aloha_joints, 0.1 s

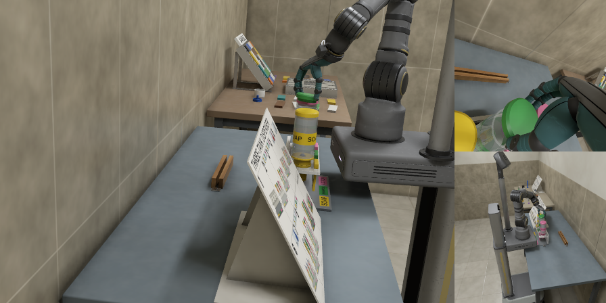R joints -61 -22 -7 136 -39 80 119, 279 109 271, 1 1 -100, 60 -80 0, 51, tips 13 8 104, 20 72 105, 5 72 105. Torso joints 579. Base. Camera 432 1563 539, 3 -96 -29, -100 -5 6
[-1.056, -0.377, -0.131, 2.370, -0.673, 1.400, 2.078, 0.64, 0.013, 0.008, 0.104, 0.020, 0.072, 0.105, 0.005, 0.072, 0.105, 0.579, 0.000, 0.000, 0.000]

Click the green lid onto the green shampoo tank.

[-1.046, -0.349, -0.126, 2.396, -0.663, 1.376, 2.126, 0.45, 0.015, 0.036, 0.099, 0.019, 0.058, 0.104, 0.005, 0.057, 0.102, 0.579, 0.000, 0.000, 0.000]
